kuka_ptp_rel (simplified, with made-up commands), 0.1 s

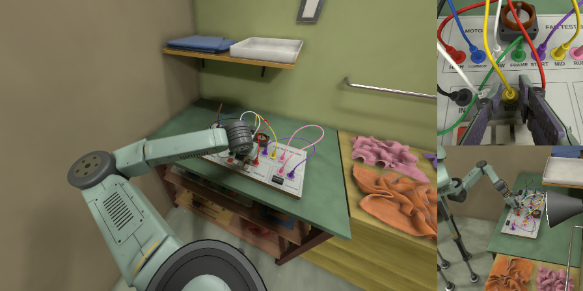R joints -46 91 79 136 108 74 -53, 634 -217 54, 42 -38 -82, -66 -76 1, 26. Torso joints 559. Base. Camera 237 -15 513, 72 -13 -69, -18 -98 0

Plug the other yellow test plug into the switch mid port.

PTP_REL {A1 -0.30, A2 0.20, A3 -0.51, A4 0.42, A5 -0.28, A6 0.16, A7 -0.11}
